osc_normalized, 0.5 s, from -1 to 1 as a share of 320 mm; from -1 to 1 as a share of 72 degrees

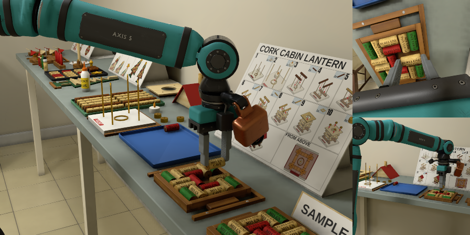R 561 -356 62, 0 0 -100, 100 -6 0, 43. Camera 49 -1037 431, 49 81 -31, 86 -52 0

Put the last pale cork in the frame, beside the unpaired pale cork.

[0.004, 0.003, -0.068, 0.000, 0.000, 0.000, 0.27]
